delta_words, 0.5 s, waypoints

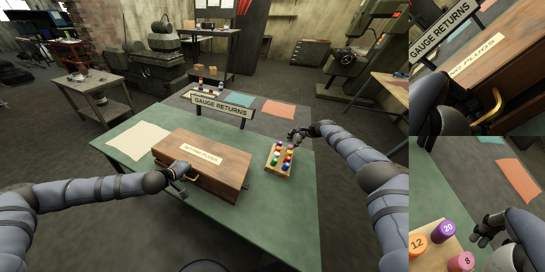R 517 565 568, 0 100 0, 5 0 100, 39, tips 15 20 124, 24 74 125, 6 74 125, -10 40 66, -22 39 60. L -78 566 344, 11 97 20, -47 23 -85, 2, tips 15 -33 126, 21 -51 124, 4 -50 125, -13 -51 123, -27 -55 109. Base. Head 0 42. Camera 680, 0 67 74, 100 0 0

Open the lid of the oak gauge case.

R right 1 near 1 open 1t500500501i500500500m500500500r500500501l500500500 L right 31 up 117 away 56 tipaway 5 tipright 2 close 2t502478492i500505498m500502498r501503498l500501500 B500500500 E501500
